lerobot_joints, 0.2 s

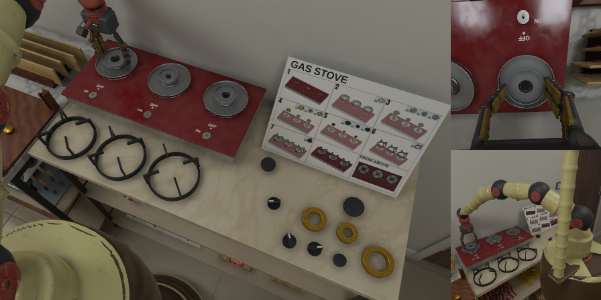R joints -26 63 17 45 0 55 26, 748 351 967, 0 0 -100, 1 100 0, 84. Torso joints 421. Base. Camera 111 -328 1790, 46 20 -87, 38 -92 -1
{"j1.pos": -26.0, "j2.pos": 62.9, "j3.pos": 16.7, "j4.pos": 45.2, "j5.pos": 0.2, "j6.pos": 54.6, "j7.pos": 26.2, "grip.pos": 64, "t1.pos": 420.9, "forward.pos": 0.0, "left.pos": 0.0, "turn_left.pos": 0.0}

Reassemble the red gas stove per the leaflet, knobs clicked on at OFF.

{"j1.pos": -25.9, "j2.pos": 63.1, "j3.pos": 16.8, "j4.pos": 45.1, "j5.pos": 0.2, "j6.pos": 54.4, "j7.pos": 26.1, "grip.pos": 56, "t1.pos": 421.0, "forward.pos": 0.0, "left.pos": 0.0, "turn_left.pos": 0.0}
